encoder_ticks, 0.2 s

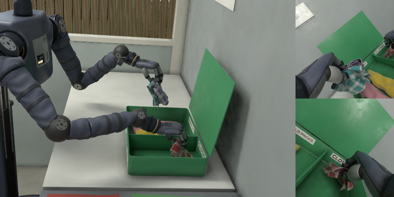R joints 45 15 -56 70 -2 -35 52, 725 -36 91, 47 12 -87, 85 22 49, 0, tips 15 36 125, 23 51 126, 4 51 127, -13 47 121, -28 49 109. L joints 14 22 -4 124 16 -68 12, 573 240 237, 50 -5 -87, -86 8 -50, 3, tips 16 -33 126, 22 -52 126, 3 -51 126, -13 -49 122, -28 -49 110. Torso joints 746. Base. Camera 746 -1334 832, -12 91 -39, 98 17 8
2564,2216,1408,2840,2021,1646,2641,0,15,36,125,23,51,126,4,51,127,-13,47,121,-28,49,109,2204,2297,2006,3464,2227,1276,2184,3,16,-33,126,22,-52,126,3,-51,126,-13,-49,122,-28,-49,110,746,0,0,2048

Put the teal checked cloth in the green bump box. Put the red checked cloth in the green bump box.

2545,2224,1410,2858,2014,1639,2644,0,17,58,117,20,39,121,5,41,123,-13,47,121,-28,50,109,2204,2297,2006,3464,2226,1276,2184,0,17,-58,117,20,-39,122,4,-45,123,-13,-48,122,-28,-50,110,746,0,0,2048
